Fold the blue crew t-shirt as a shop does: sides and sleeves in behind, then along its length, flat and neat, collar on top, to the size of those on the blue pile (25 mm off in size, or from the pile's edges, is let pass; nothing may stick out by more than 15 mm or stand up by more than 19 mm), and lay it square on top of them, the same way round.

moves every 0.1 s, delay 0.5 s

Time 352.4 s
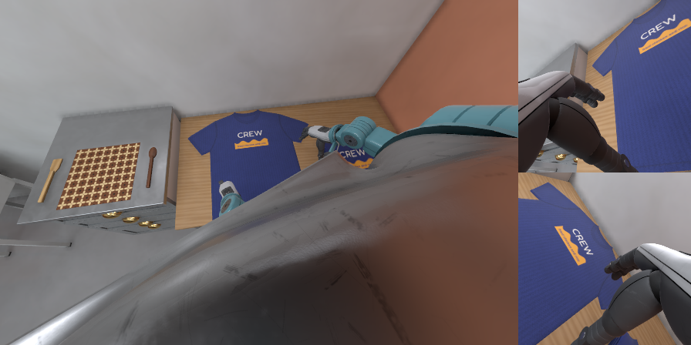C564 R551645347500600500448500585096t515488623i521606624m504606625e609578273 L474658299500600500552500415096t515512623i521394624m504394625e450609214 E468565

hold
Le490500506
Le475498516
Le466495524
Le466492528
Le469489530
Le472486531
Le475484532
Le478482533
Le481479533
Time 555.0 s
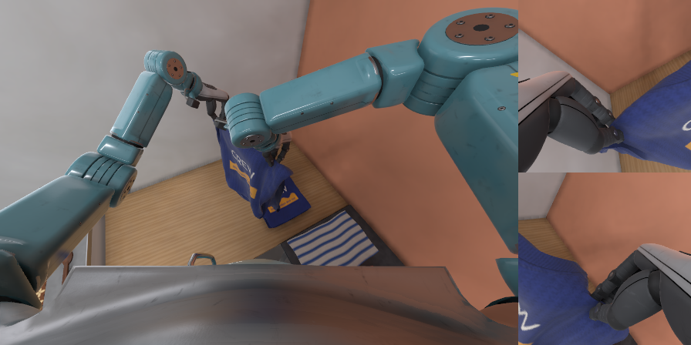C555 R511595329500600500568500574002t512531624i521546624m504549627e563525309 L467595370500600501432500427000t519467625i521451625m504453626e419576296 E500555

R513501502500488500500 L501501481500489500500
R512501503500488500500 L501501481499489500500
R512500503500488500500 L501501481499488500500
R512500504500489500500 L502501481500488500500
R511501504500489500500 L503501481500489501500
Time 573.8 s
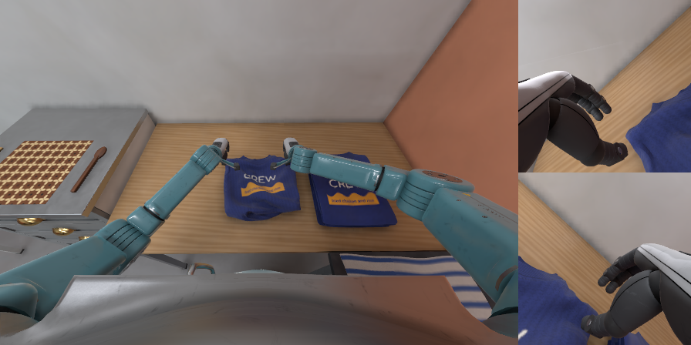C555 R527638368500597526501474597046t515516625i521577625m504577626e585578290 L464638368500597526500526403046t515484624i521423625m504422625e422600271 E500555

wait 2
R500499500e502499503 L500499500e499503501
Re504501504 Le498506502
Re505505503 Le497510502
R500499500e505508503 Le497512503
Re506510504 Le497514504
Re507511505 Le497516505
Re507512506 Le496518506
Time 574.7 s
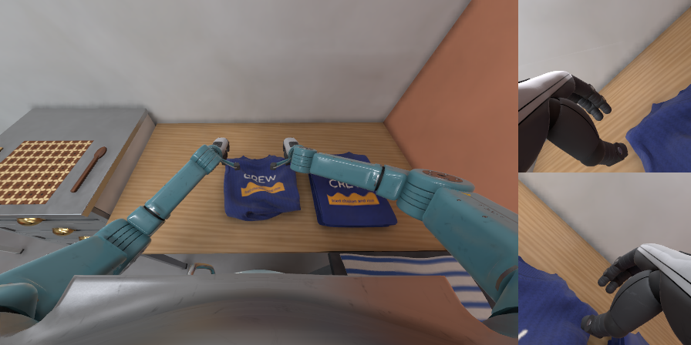C555 R527637368500597526501474597046t515516625i521577625m504577626e586577291 L464637368500596526500526404046t515484624i521423625m504422625e422600272 E500555

Re507513506 Le496519507
Re507514506 Le497519507
Re506514506 Le498519508
Re506513506 Le498518508
Re505512506 Le498517508
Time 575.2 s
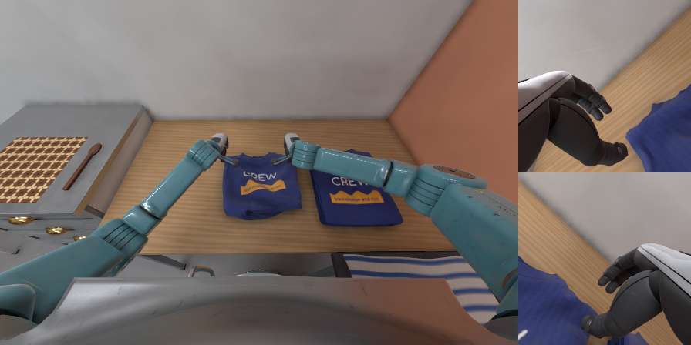C555 R527629366500597526501474597046t515516625i521577625m504577626e589575291 L464629366500596526500526404046t515484624i521423625m504422625e420600272 E500555

R500500500e504511505 Le499514507
R500501500e503509504 L500500500e499512506
Re502507504 L500501500e500510505
Le500507504
R500501500
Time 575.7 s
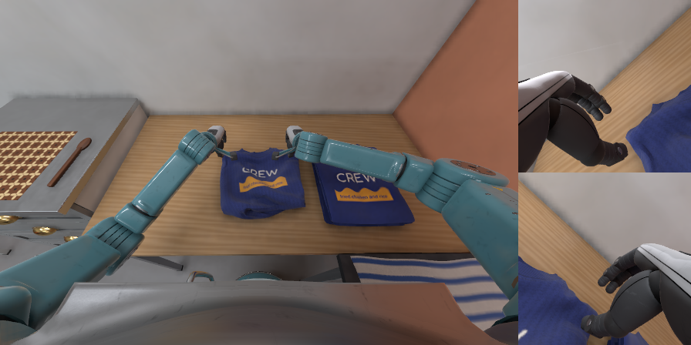C555 R527617362500597526501474597046t515516625i521577625m504577626e592570291 L464617363500596526500526404046t515484624i521423625m504422625e419599272 E500555

hold
hold
hold
hold
hold
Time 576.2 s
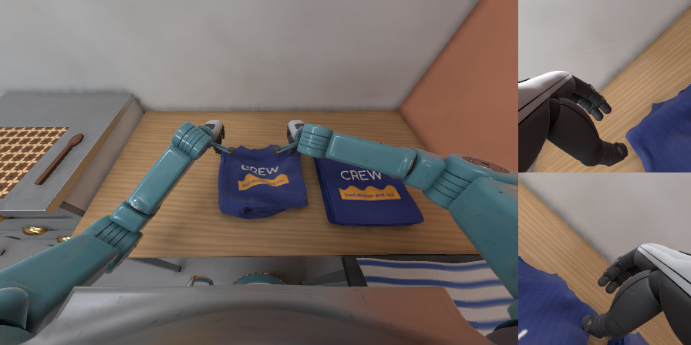C555 R527611360500597526501474597046t515516625i521577625m504577626e593568291 L464611361500597526500526403046t515484624i521423625m504422625e419597273 E500555

R503498496499500500500t500495500i500506500m500505500 L504503504499500500500
R507496491497500500500t500493500i500507500m500507500 L508505509497500500500
R511495487496500500500 L510506513496500500500
R512495485496499500500 L510506514496500500500
R513493483496499500500 L512507515496500500500
R514492481495500500500 L513507517495500500500e512488519
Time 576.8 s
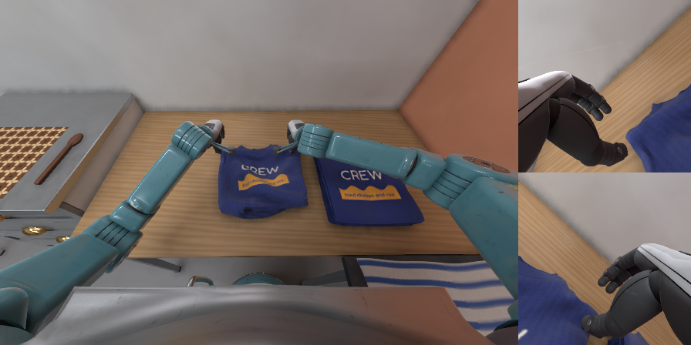C555 R527611360500597526501474597047t515516625i521577625m504578626e594568291 L464611361500597526500526403046t515484624i521423625m504422625e419597273 E500555

R515492480494500500500 L514508518494500500500e509484522
R516493479494500500500 L513509518494500500500e513484520
R517492479494500500500 L512510517495500500500
R517492479494500500500 L512512516495500500500
R516492480494500500500 L508515513495500500500
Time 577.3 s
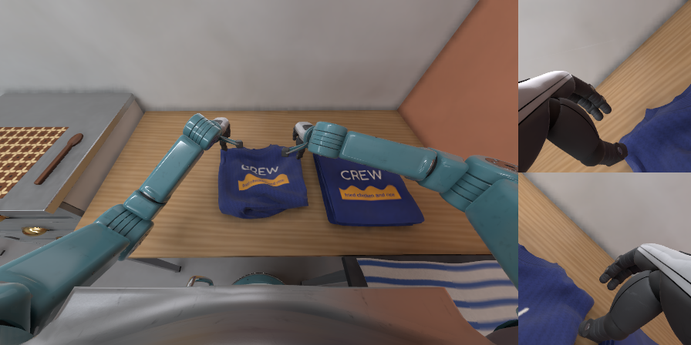C555 R533608352500598519500481598060t515509625i521584625m504584626e601565287 L470615368500598519500519402046t515484624i521423625m504422625e427593281 E500555

R515493481495500500500 L506517511495500500500
R513493482495500500500 L503518508496500500500
R512494484495500499500 L502517506497500500500
R510494487496500499500 L501516505497500500500
R508495489497500500500 L502514504497500500500
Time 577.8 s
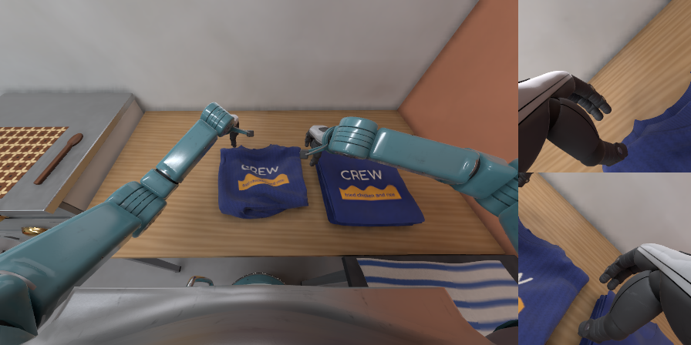C555 R542604340500600509500491600060t515509625i521584625m504584626e610560281 L477620376500600508500508400046t515484624i521423625m504422625e435585290 E500555

R505498493 L501508502
hold
R500500500
hold
hold
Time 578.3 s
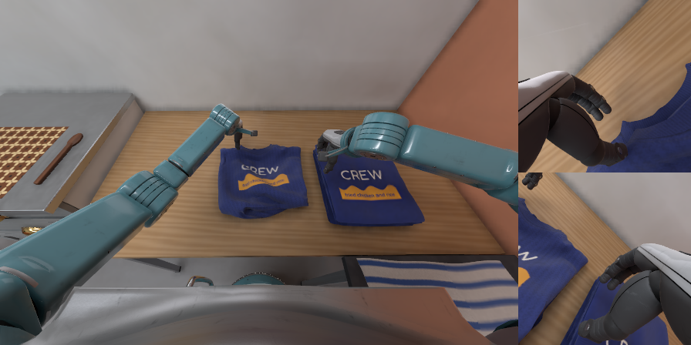C555 R548600332500600501500499600060t515509625i521584625m504584626e616557276 L478629380500600500500500400046t515484624i521423625m504422625e441582292 E500555

hold
L500501500
L500503500
L500504500
L500504500
L500504500
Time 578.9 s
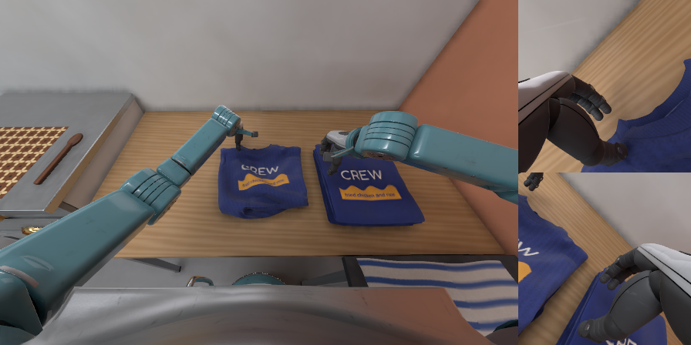C555 R549600330500600500500500600060t515509625i521584625m504584626e617557276 L478630380500600500500500400046t515484624i521423625m504422625e441582292 E500555

L500505500
L500505500
L500504500
L500504500
L500504500
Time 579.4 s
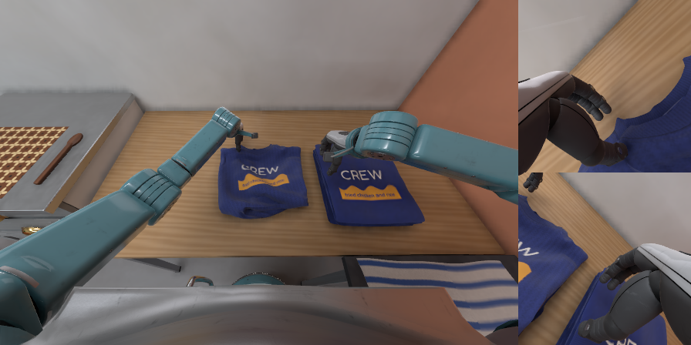C555 R549600330500600500500500600060t515509625i521584625m504584626e617557276 L478632380500600500500500400046t515484624i521423625m504422625e442582292 E500555

L500504500
L500504500
L500504500
L500504500
L500505500
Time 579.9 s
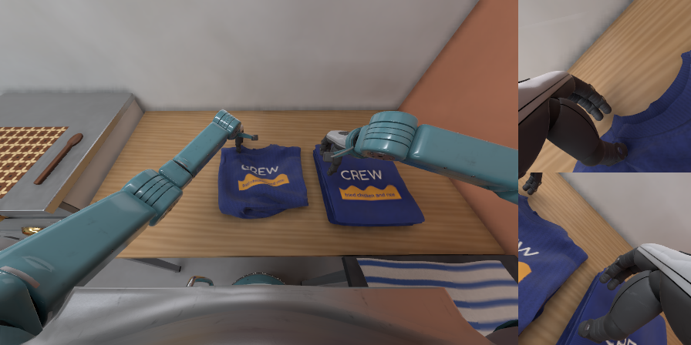C555 R549600330500600500500500600060t515509625i521584625m504584626e617557276 L478635380500600500500500400046t515484624i521423625m504422625e442582292 E500555

L500505500
L500500500t501500501
hold
hold
hold
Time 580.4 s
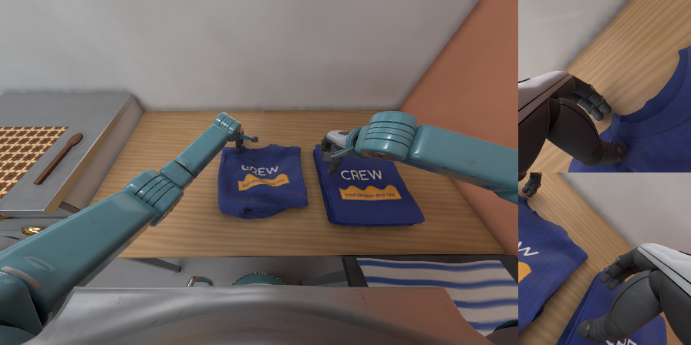C555 R549600330500600500500500600060t515509625i521584625m504584626e617557276 L478636380500600500500500400046t515484624i521423625m504422625e443582292 E500555

hold
Lt501501500
hold
L500502500t501501499
hold
L500502500
L500503500
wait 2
L500503500
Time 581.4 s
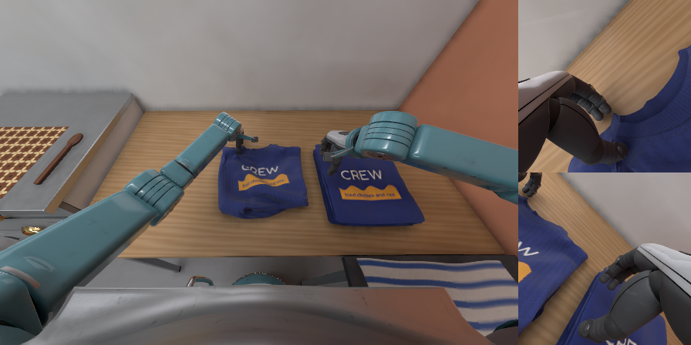C555 R549600330500600500500500600060t515509625i521584625m504584626e617557276 L478636380500600500500500400046t515484624i521423625m504422625e443582292 E500555

hold
Lt501500501
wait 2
L500504499t500495500i500505500m500505500
hold
Li500505500m500505500
Lt501495500i500505500m500505500
Li500505500m500505500
Lt501495500i500505500m500505500
Lt501494500i500505500m500505500
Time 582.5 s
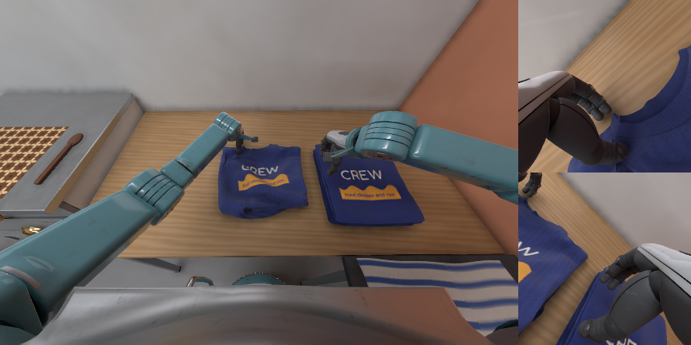C555 R549600331500600500500500600060t515509625i521584625m504584626e617557276 L478636380500600500500500400043t515483624i521425625m504425625e443582292 E500555

L500503500i500505500m500505500
Lt501494500i500505500m500506500
Lt501493500i500505500m500506500
Lt501493500i500505500m500506500
Lt501492500i500506500m500506500
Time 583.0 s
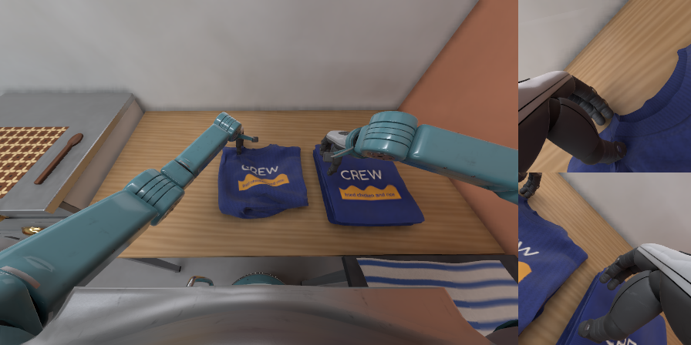C555 R549600331500600500500500600060t515509625i521584625m504584626e617557276 L479636380500600499500499400034t514482625i521433625m504432626e443582292 E500555

L499504501t501492500i500506500m500506500
Lt501491499i500506499m500506499
L499504500t501497499i500506499m500506499
Li500506500m500506500
L499503500m500505500
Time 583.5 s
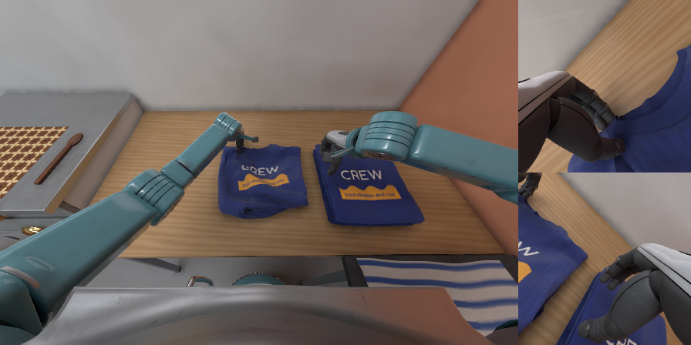C555 R549600331500600500500500600060t515509625i521584625m504584626e617557276 L479636380500600500500500400021t514477625i521440626m504441626e443582292 E500555

Li500505499m500505500
Lt501485497i499508497m500504498
L499504500t503471491i498516493m501508495
Lt505461483i497522488m501512492
Li497523487
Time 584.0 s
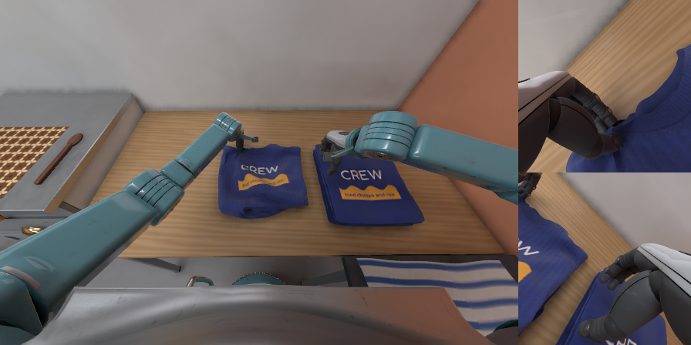C555 R549600330500600500500500600060t515509625i521584625m504584626e617557276 L479636380500600500500500400009t515473625i521448626m504449626e443582292 E500555

L499504500t505463482m501513492
Lt505462482i497523487m500514492
Lm501514492
Li496524486
Lt505462482
